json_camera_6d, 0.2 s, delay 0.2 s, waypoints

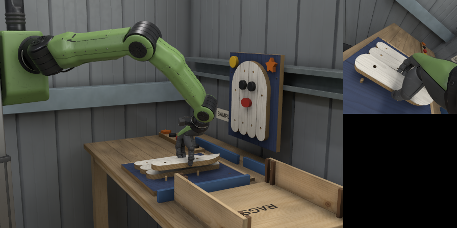R 50 154 1393, -1 98 21, -39 -19 90, 49, tips 15 14 124, 24 78 125, 6 78 125, -10 43 56. Base. Camera 486, 0 -98 -19
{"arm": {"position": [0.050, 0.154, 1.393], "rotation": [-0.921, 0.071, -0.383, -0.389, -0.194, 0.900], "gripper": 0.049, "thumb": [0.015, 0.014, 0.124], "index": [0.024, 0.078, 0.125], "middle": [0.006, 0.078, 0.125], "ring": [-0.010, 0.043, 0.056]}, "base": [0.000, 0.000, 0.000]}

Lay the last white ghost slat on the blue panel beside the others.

{"arm": {"position": [0.052, 0.168, 1.371], "rotation": [-0.902, 0.089, -0.423, -0.432, -0.172, 0.885], "gripper": 0.035, "thumb": [0.016, 0.024, 0.123], "index": [0.023, 0.073, 0.125], "middle": [0.007, 0.074, 0.124], "ring": [-0.010, 0.043, 0.056]}, "base": [0.000, 0.000, -0.001]}
